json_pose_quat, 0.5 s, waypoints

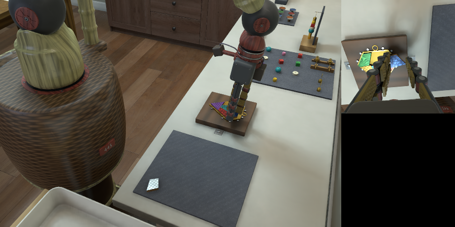R 464 256 64, -9 -4 -100, 17 -98 2, 32. Camera 742 -411 640, -46 61 -64, 80 60 0
{"arm": {"position": [0.464, 0.256, 0.064], "rotation": [0.016, 0.995, 0.086, -0.047], "gripper": 0.032}}

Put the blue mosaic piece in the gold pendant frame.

{"arm": {"position": [0.461, 0.279, 0.058], "rotation": [0.014, 0.998, 0.035, -0.051], "gripper": 0.026}}
